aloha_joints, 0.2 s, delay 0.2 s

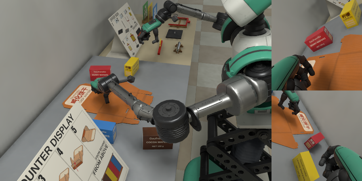R joints 44 76 -19 116 84 -67 -3, 513 -296 165, 10 -1 -99, 83 55 8, 29, tips 16 16 107, 16 77 108, 6 44 74, -10 40 66, -21 39 59. L joints 84 37 -81 81 91 -35 -19, 645 45 38, 16 -21 -96, -58 77 -26, 29, tips 16 -16 107, 16 -77 108, 6 -44 74, -10 -41 66, -21 -39 60. Torso joints 188. Base. Camera 271 911 683, 21 -81 -55, -97 -24 -1
[1.461, 0.652, -1.415, 1.406, 1.591, -0.610, -0.329, 0.30, 0.016, -0.016, 0.107, 0.016, -0.077, 0.108, 0.006, -0.044, 0.074, -0.010, -0.041, 0.066, -0.021, -0.039, 0.060, 0.774, 1.326, -0.325, 2.023, 1.472, -1.166, -0.059, 0.31, 0.016, 0.016, 0.107, 0.016, 0.077, 0.108, 0.006, 0.044, 0.074, -0.010, 0.040, 0.066, -0.021, 0.039, 0.059, 0.188, 0.000, 0.000, 0.000]

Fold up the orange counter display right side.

[1.459, 0.652, -1.415, 1.405, 1.591, -0.609, -0.330, 0.30, 0.016, -0.016, 0.107, 0.016, -0.077, 0.107, 0.006, -0.044, 0.074, -0.010, -0.041, 0.066, -0.021, -0.039, 0.060, 0.814, 1.285, -0.352, 2.036, 1.453, -1.189, -0.061, 0.30, 0.016, 0.016, 0.107, 0.016, 0.077, 0.108, 0.006, 0.044, 0.074, -0.010, 0.040, 0.066, -0.021, 0.039, 0.060, 0.188, 0.000, 0.000, 0.000]
